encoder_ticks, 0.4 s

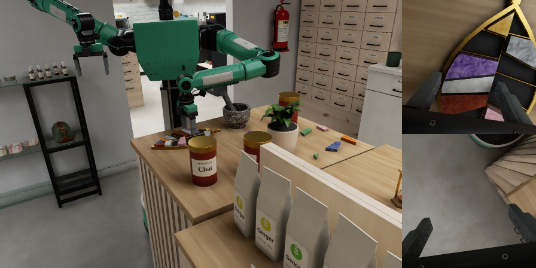R joints -13 126 24 132 122 -73 49, 393 -311 289, 0 0 -100, 0 100 0, 110. L joints 77 33 -94 113 -105 84 -160, 485 93 34, 0 1 -100, 88 47 1, 78. Torso joints 706. Base. Camera 1763 156 581, -91 -1 -41, 2 100 -5
1903,3483,2321,3550,3437,1221,2603,110,2925,2426,976,3339,853,3007,222,78,706,0,0,2048

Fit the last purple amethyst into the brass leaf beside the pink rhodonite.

1902,3484,2322,3550,3437,1222,2604,110,2947,2452,1001,3353,881,3030,278,38,706,0,0,2048
